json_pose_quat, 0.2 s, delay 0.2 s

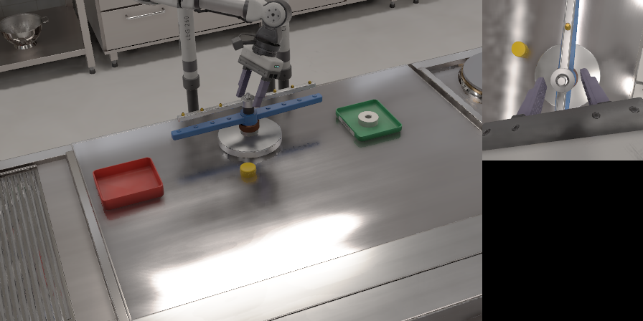R 703 -33 130, 23 -37 -90, -85 -53 1, 54. Camera 2325 -223 1152, -80 8 -60, 13 99 -4
{"arm": {"position": [0.703, -0.033, 0.130], "rotation": [0.111, 0.852, -0.472, 0.195], "gripper": 0.054}}

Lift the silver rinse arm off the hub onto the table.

{"arm": {"gripper": 0.022}}
